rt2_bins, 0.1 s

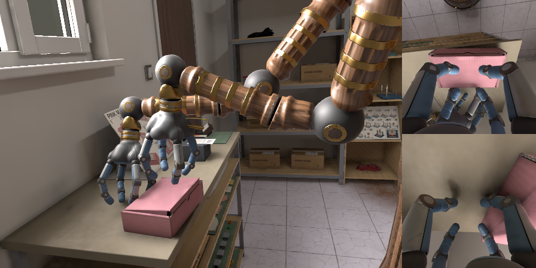R 760 23 39, 0 39 -92, -75 61 26, 78, tips 0 -49 179, 49 0 178, -1 48 179, -49 0 178. L 604 28 137, 14 -1 -99, -63 77 -10, 70, tips 0 45 179, 45 0 179, 0 -45 179, -45 0 179. Base. Camera 266 786 454, 29 -92 -25, -96 -28 -8

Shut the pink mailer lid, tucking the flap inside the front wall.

0 128 128 128 128 128 128 153 128 128 128 128 128 128 128 128 128 128 128 128 130 127 121 128 128 128 164 128 128 128 128 128 128 128 128 128 128 128 128 128 128 128
